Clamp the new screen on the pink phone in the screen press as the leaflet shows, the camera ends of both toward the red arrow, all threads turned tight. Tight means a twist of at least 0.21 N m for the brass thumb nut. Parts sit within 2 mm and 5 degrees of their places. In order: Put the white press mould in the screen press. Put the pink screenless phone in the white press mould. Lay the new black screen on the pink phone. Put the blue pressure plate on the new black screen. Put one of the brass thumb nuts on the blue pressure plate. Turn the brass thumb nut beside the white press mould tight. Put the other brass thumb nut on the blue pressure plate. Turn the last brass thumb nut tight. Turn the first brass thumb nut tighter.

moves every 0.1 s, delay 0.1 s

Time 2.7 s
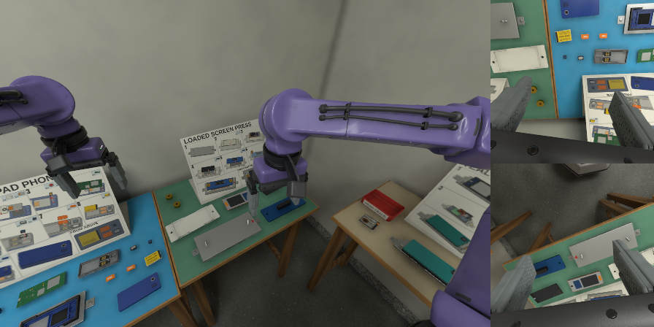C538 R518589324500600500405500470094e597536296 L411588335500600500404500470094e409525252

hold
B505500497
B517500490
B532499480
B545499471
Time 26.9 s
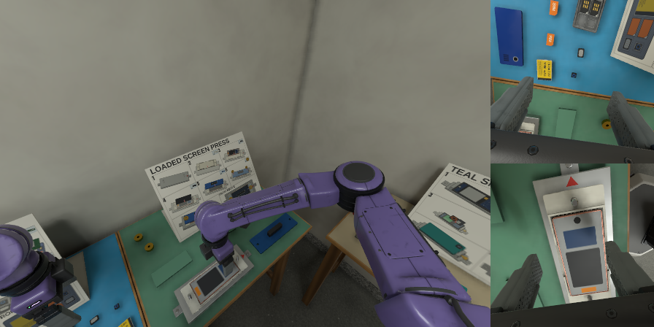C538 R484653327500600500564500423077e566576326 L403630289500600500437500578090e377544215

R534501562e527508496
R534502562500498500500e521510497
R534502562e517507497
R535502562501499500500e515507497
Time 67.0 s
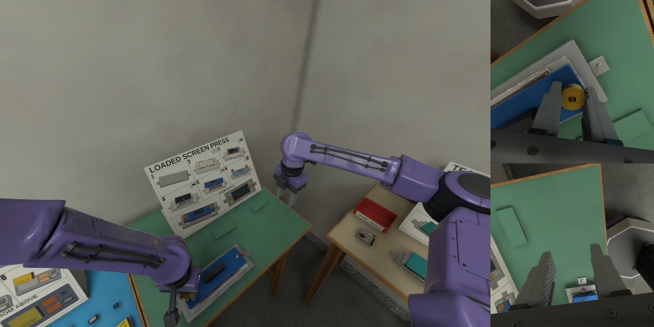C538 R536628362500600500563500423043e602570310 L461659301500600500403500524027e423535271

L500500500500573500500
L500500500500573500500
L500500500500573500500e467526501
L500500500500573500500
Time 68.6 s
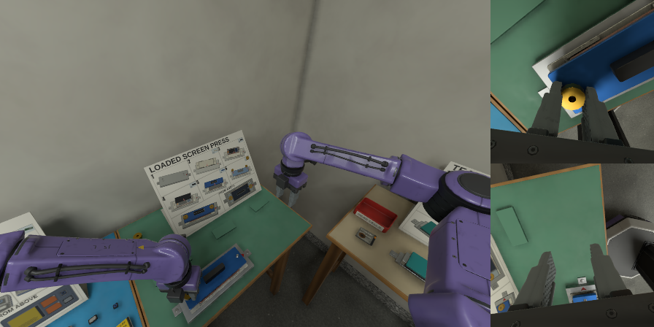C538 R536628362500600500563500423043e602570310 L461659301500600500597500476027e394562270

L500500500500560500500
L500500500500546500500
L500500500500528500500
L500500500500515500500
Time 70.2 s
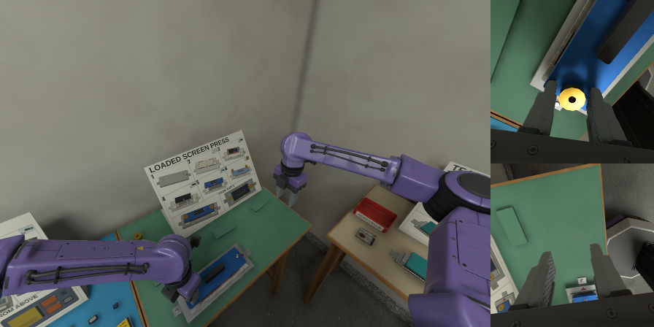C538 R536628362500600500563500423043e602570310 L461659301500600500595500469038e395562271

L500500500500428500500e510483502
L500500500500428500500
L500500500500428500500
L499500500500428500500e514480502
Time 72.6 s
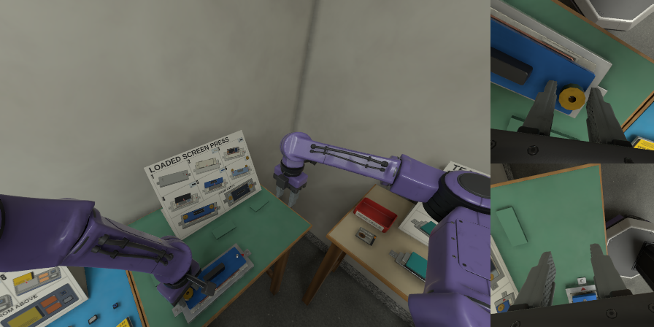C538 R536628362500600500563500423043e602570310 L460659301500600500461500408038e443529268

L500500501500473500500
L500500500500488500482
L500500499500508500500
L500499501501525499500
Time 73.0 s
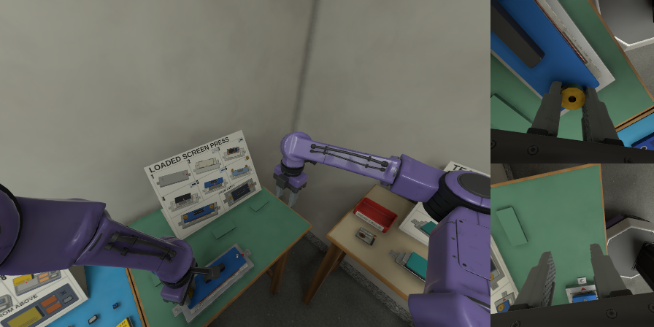C538 R536628362500600500563500423043e602570310 L460659301500600500480499402027e445528268

L500500500500544499500
L500500500500558500500e473504505
L500500500500567500490
L500500500500571500500
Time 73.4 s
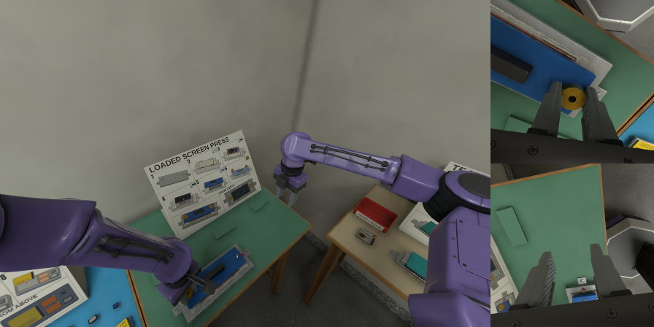C538 R536628362500600500563500423043e602570310 L460659301500600500433500426027e439530269

L500500500500573499500
L500500500500573500500
L500500500500573500500e459516505
L500500500499573500500
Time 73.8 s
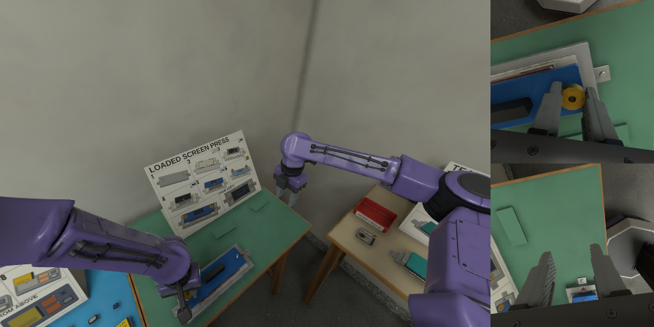C538 R536628362500600500563500423043e602570310 L460659301500600500400500495027e428533271

L500500500499572500500
L500500500499573500500
L500500500499573500500e462524502
L500500500500573500500
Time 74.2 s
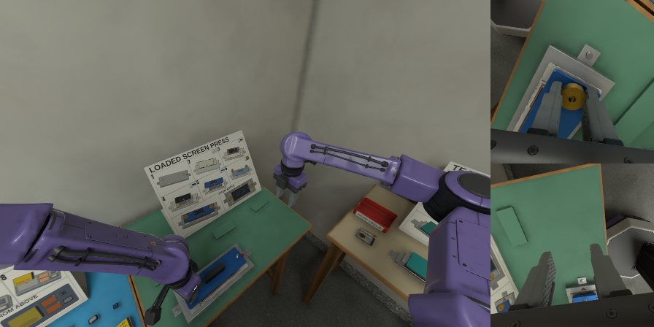C538 R536628362500600500563500423043e602570310 L461659301500600500426500567027e416539272

L500500500500572500500
L500500500499572500500e470525500
L500500500499573500500
L500500500499573500500
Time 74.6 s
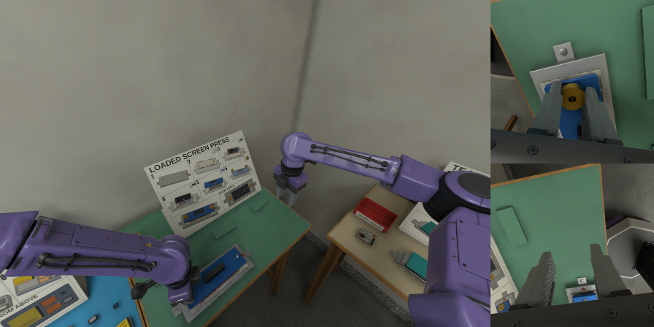C538 R536628362500600500563500423043e602570310 L461659301500600500494500600027e407547272

L500500500499573500500e477524498
L500500500499573500500
L500500500499573500500
L500500501500573500500e483522498
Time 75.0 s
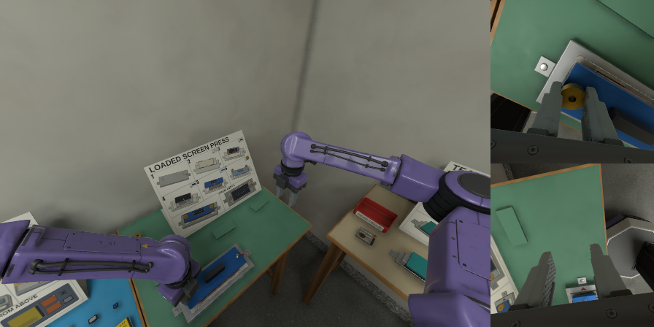C538 R536628362500600500563500423043e602570310 L461659301500600500567500575027e401553272

L500500501500573500500
L500500501500573500500e484522497
L500500501500573500500
L500500501500573500500
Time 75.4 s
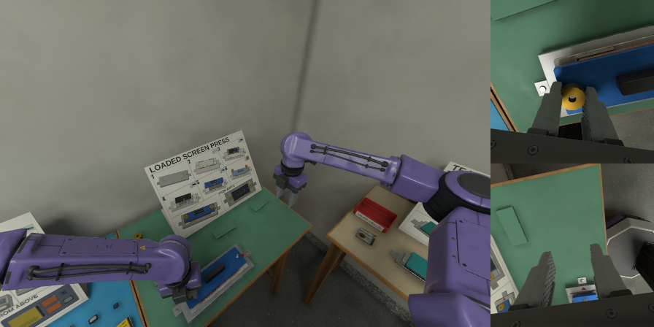C538 R536628362500600500563500423043e602570310 L461659301500600500600500506027e396560271

L500500501500573500500e490518497
L500500501500571500500
L500500501500560500500e493516498
L500500501500546500500
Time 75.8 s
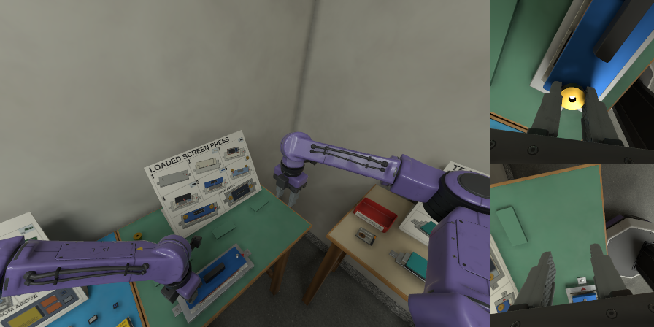C538 R536628362500600500563500423043e602570310 L461659301500600500577500436027e393565270

L500500501500529500500
hold
hold
hold
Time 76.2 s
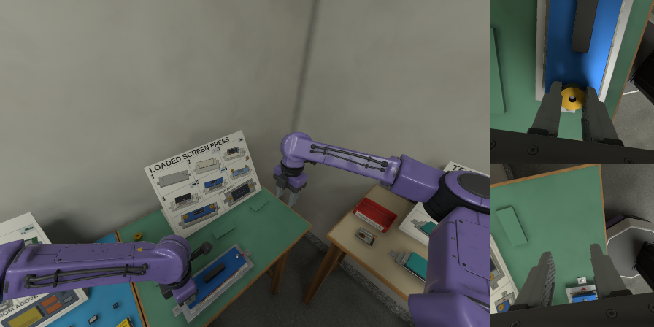C538 R536628362500600500563500423043e602570310 L460659301500600500558500419027e392567270

hold
hold
L500500500500500500500
hold
hold
hold
L500500500500500500500
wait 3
L500500500500499500511
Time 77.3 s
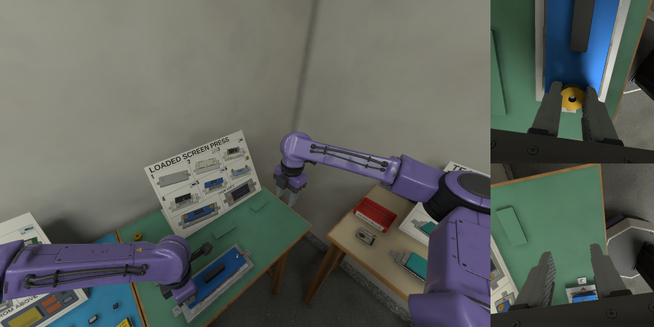C538 R536628362500600500563500423043e602570310 L460659301500600500557500418027e392567270

L500500500500496500500
L500500501500490500500
L500500500500479500500
L501500500500468500500
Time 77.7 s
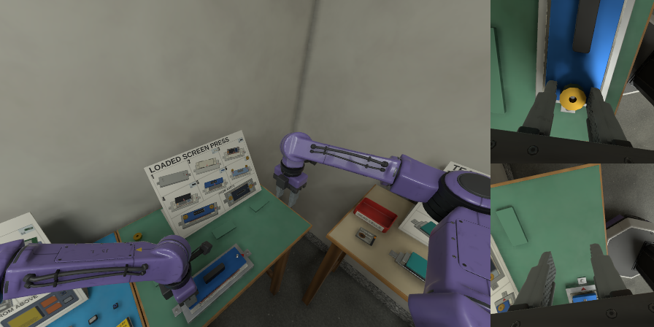C538 R536628362500600500563500423043e602570310 L460659301500600500564500424038e392566270

L501499500500454500500e505491502
L500500500500442500500
L500500500500434500500
L500500500500430500500e510483503
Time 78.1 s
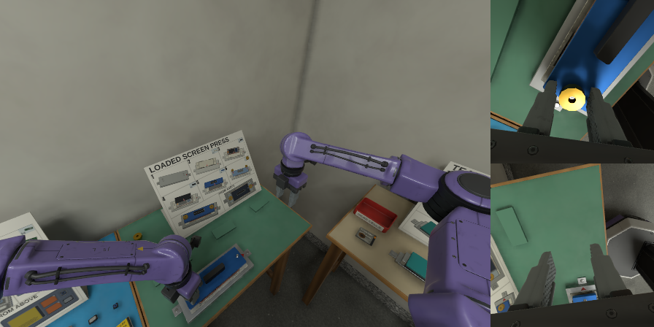C538 R536628362500600500563500423043e602570310 L461659301500600500595500469038e395562271

L500500500500429500500
L500499500500428500500
L500499500500428500500e513481502
L500500500500428500500
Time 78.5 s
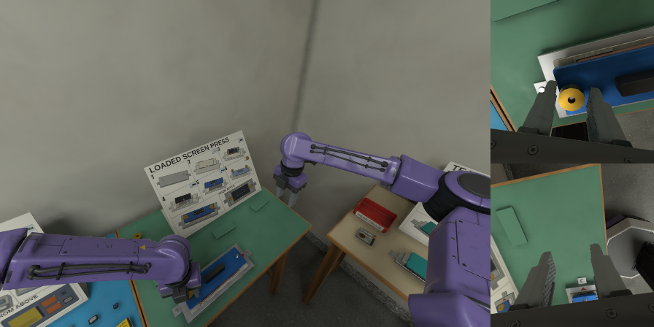C538 R536628362500600500563500423043e602570310 L461659301500600500590500544038e398556272

L500500500500428500500e514482502
L500500500500428500500
L499500500500429500500
L500500500500429500500e519479501
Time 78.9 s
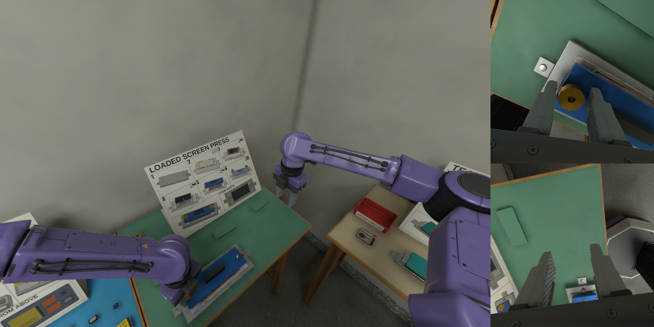C538 R536628362500600500563500423043e602570310 L461660301500600500534500594038e404550272

L500499500500428500500
L500499500500428500500
L499499500500428500500e525478500
L499500499500428500500
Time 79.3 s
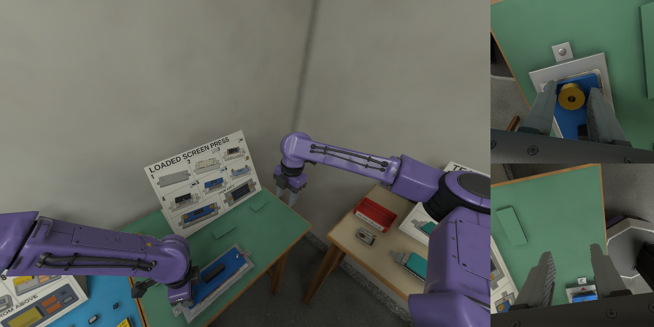C538 R536628362500600500563500423043e602570310 L461659301500600500459500591038e411543272

L500500500500428500500
L500500500500431500500e531480498
L500499500500441500500
L500499500500455500500
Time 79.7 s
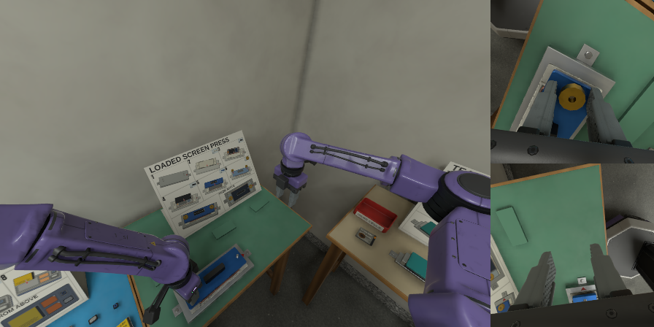C538 R536628362500600500563500423043e602570310 L461659301500600500408500540038e420537272

L499500500500472500500
L499500500500488500482
L499500500500508500500
L500500500500527500500e484508501
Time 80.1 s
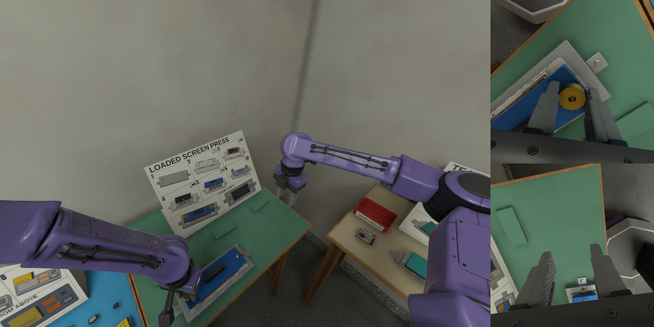C538 R536628362500600500563500423043e602570310 L461659301500600500402500519027e423535271

L500500500500546500500
L500500500500561500500
L500500500500570500500e465523502
L500500500500574500490
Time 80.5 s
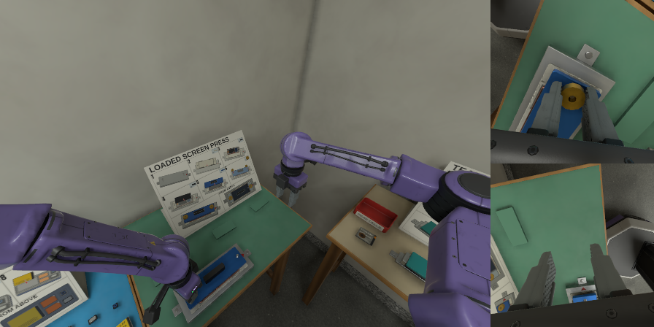C538 R536628362500600500563500423043e602570310 L461659301500600500428500569027e416540272

L500500500500575500500
L500500500500575500500e470526499
L499500500500575500500
L499500500499575500500
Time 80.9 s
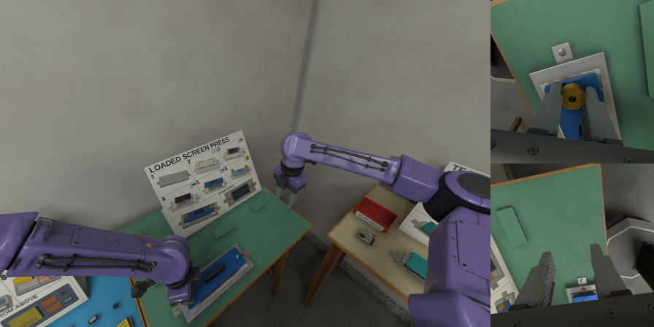C538 R536628362500600500563500423043e602570310 L461659301500600500499500600027e406547272

L499500500499576500500e477524498
L499500500499576500500
L499500501499576500500
L500500501500576500500e484522498
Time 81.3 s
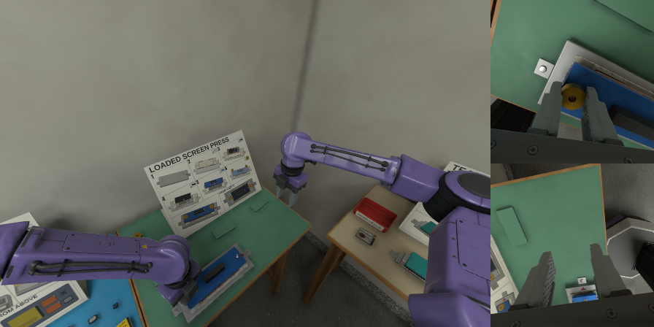C538 R536628362500600500563500423043e602570310 L461659301500600500572500569027e400554272

L500500501500576500500
L500500501500576500500e485523497
L500500501500576500500
L500500501500573500500
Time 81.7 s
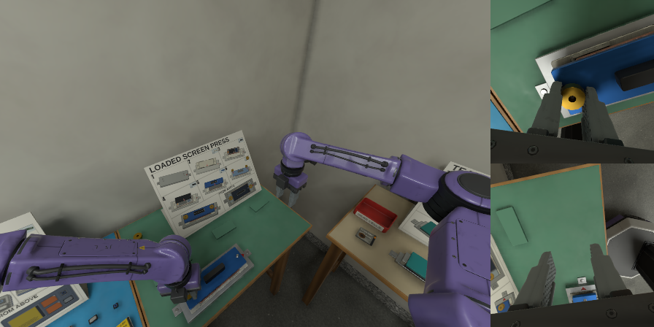C538 R536628362500600500563500423043e602570310 L461659301500600500600500495027e395561271

L500500501500562500500e492515498
L500500501500548500500
L500500501500530500500
hold
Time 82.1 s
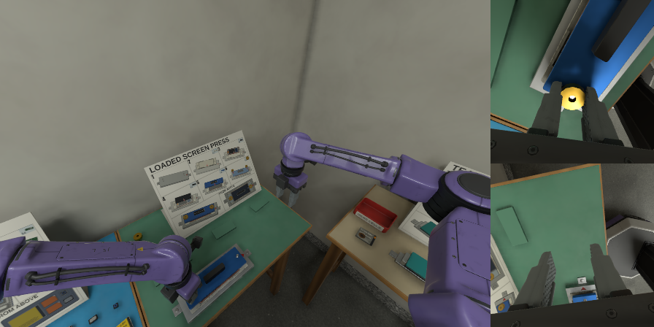C538 R536628362500600500563500423043e602570310 L460660301500600500581500441027e393565270

hold
hold
hold
hold
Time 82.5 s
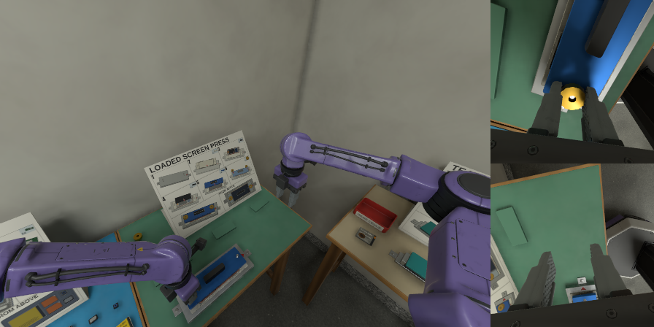C538 R536628362500600500563500423043e602570310 L460660301500600500577500436027e393566270

L500500500500500500500
hold
hold
hold
L500500500500500500500
hold
hold
hold
L500500500500500500515
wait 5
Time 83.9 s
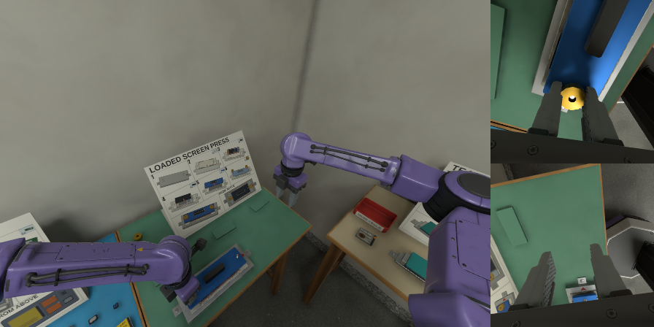C538 R536628362500600500563500423043e602570310 L460660301500600500577500436032e393565270

hold
L500497500
L500492500500499500500
L499484501500496500500
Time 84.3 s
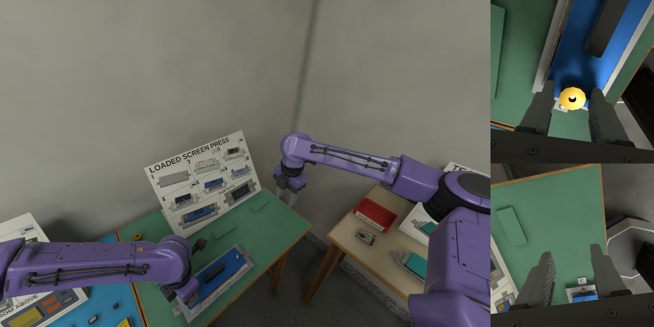C538 R536628362500600500563500423043e602570310 L460659301500600500577500436042e393565270

L497476502500492500500
L493476503500483500500
L488482505500472500503e494485489
L483490506500462500500e494488489
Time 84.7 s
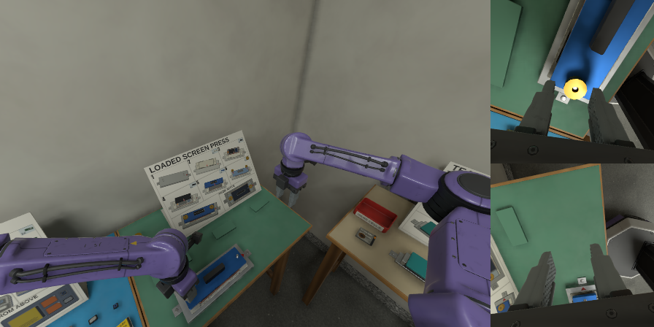C538 R536628362500600500563500423043e602570310 L459652302500600500585500448045e392560267

L481496507500455500500e494490490
L479498508500452500500e496490491
L479499509500451500500e496490491
L478500508500450500500e498490492
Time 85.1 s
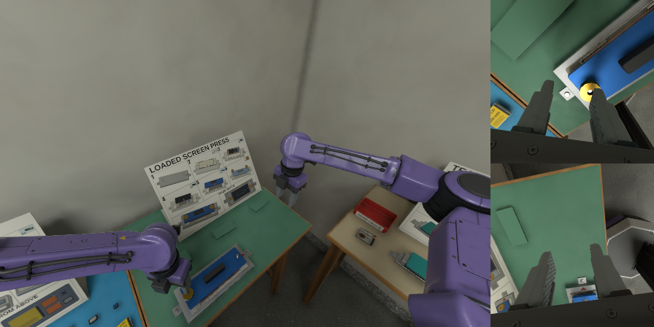C538 R536628362500600500563500423043e602570310 L453651304500600500600500495045e390557264

L479500509500450500504e498490492
L478500508500451500500e498490492
L478500508500451500500e499490493
L478500508500451500500e500489493
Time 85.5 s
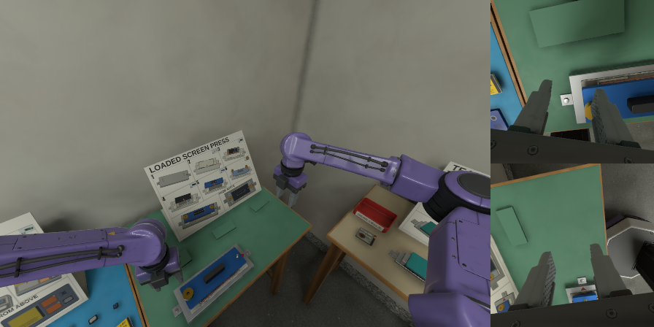C538 R536628362500600500563500423043e602570310 L446651307500600500589500546049e389554262

L479500509500450500500e501489494
L479500508500450500500e501489494
L479500508500450500504e502490495
L478499508500451501500e502490496
